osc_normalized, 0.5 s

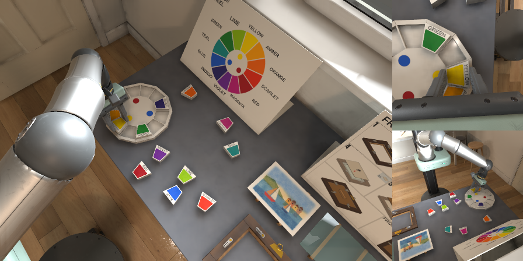R 519 244 39, -7 -35 -94, -99 -10 11, 43. Camera 457 -178 771, 29 30 -91, 76 -65 3

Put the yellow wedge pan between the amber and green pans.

[-0.017, 0.000, -0.035, 0.024, -0.155, 0.000, 0.41]
